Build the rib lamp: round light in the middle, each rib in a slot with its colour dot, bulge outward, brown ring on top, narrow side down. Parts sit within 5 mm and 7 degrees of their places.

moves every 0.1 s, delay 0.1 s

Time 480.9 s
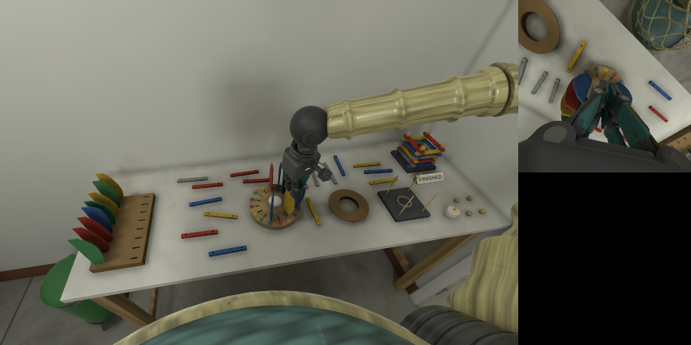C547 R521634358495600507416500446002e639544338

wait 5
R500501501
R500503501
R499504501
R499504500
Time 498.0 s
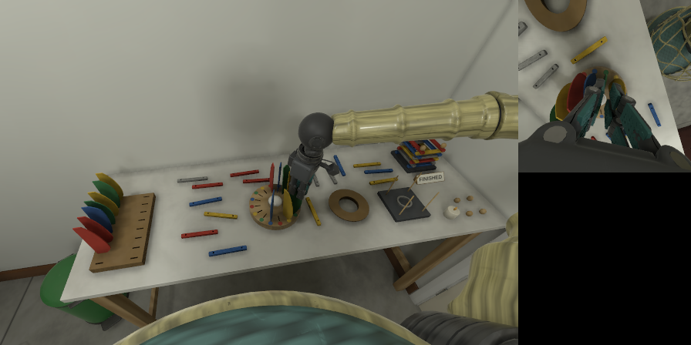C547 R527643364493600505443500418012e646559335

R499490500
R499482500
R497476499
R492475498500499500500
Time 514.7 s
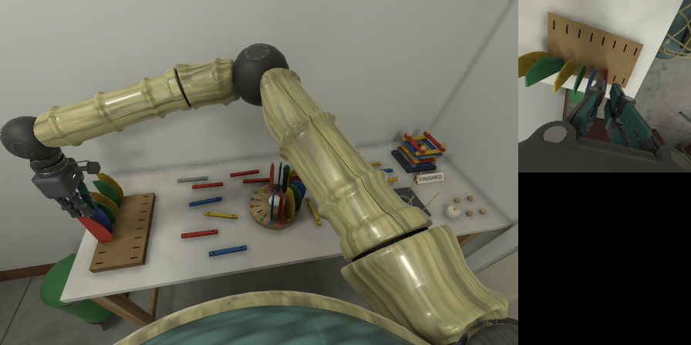C547 R377634338493600494518495402012e498555365

hold
hold
hold
R501500499
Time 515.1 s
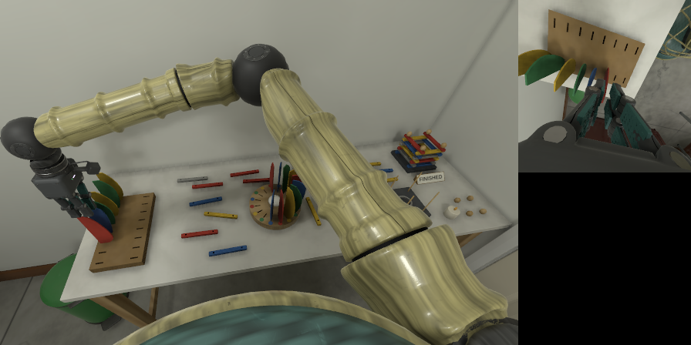C547 R377634338492599494518495402012e498555366

R501501498
R500506498
R500511498
R500515499e498510501
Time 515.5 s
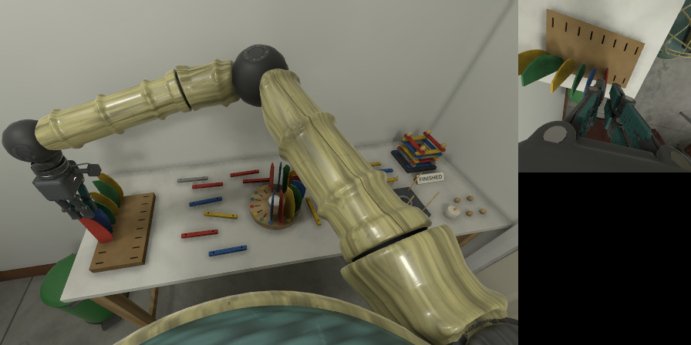C547 R377636338492599494518495402012e498555366

R500516499e497512501
R500513499
R500508499
R500504499
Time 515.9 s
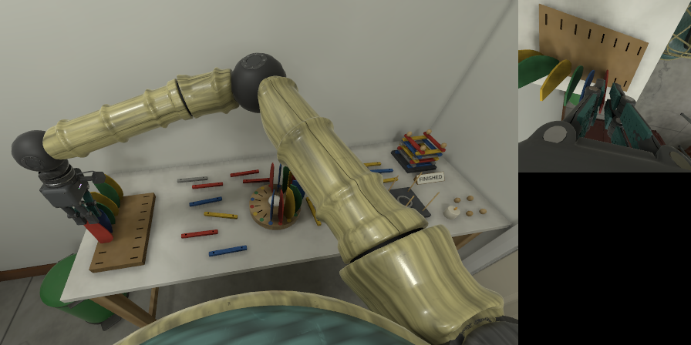C547 R377642337492599494518495402012e497559366

hold
hold
hold
R500499500500500500488
hold
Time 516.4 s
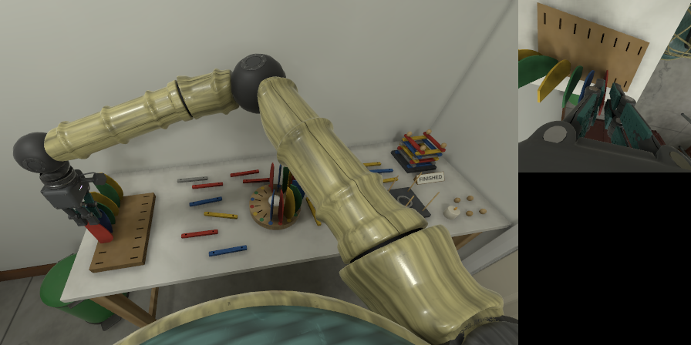C547 R377642337492599494518495402009e497560366

hold
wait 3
R500496500
R500491501
R501482501
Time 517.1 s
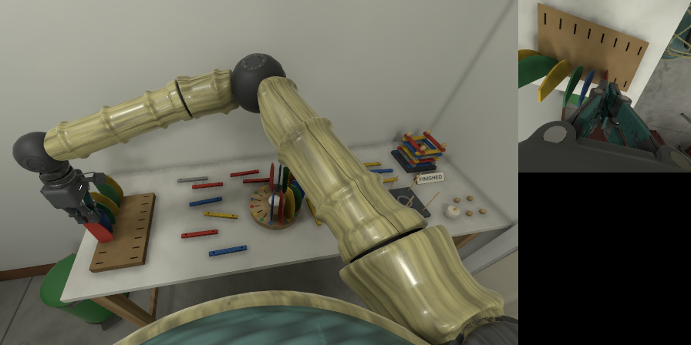C547 R377641337492599494518495402002e498558366

R502473501500501500500e504488500
R504463503500504500500e507483500
R507455505500507500500e512476500
R512449506500510500500e517471500
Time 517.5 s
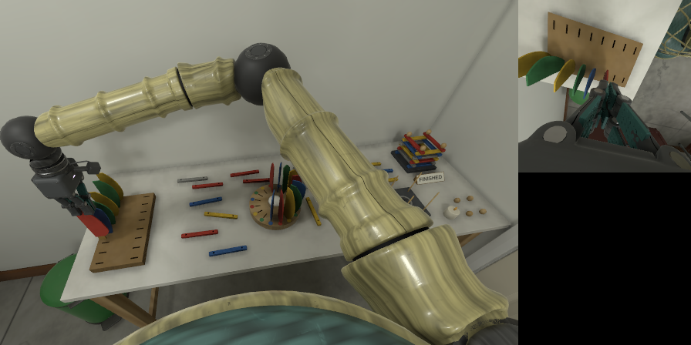C547 R378631338492599494515495401002e500553366

R517446507500513500500e520466499
R521452509500517500500e524467499
R525460509500521499500e527471500
R530471510500524499500e531474501
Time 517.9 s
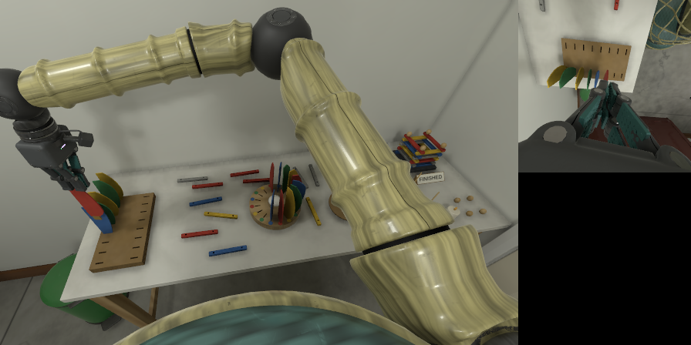C547 R385608342490599496495496400002e509539366

R535479511500527500500e535475501
R540488512500531500500e539477500
R544495512500534500500e541478499
R547498513500537499500e542479498
